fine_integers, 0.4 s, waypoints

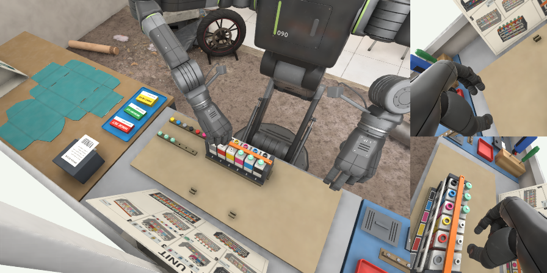R 448 -61 157, 0 0 -100, 31 95 0, 9, tips 15 30 124, 15 64 125, 7 44 66, -10 41 60, -21 40 55. L 421 257 204, 0 0 -100, -100 1 0, 40, tips 15 -19 124, 24 -74 125, 6 -74 125, -10 -41 66, -22 -39 59. Base. Camera 787 156 772, -44 -35 -83, -53 84 -8
44756,-6066,15655,4941,30996,36,910,1488,2977,12397,1506,6395,12533,677,4379,6605,-968,4101,6042,-2136,3964,5496,42110,25687,20362,22103,-22286,-29,4018,1475,-1896,12436,2368,-7389,12541,620,-7439,12510,-955,-4053,6613,-2154,-3917,5928,0,0,0

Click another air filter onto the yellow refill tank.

46051,-16742,15548,12487,28835,50,985,1498,2950,12401,1485,6438,12528,581,4341,7211,-968,4065,6393,-2120,3941,5815,42126,25659,20347,22107,-22287,-29,4005,1488,-1907,12399,2365,-7395,12539,617,-7446,12506,-957,-4057,6545,-2126,-3951,5953,3,-19,0
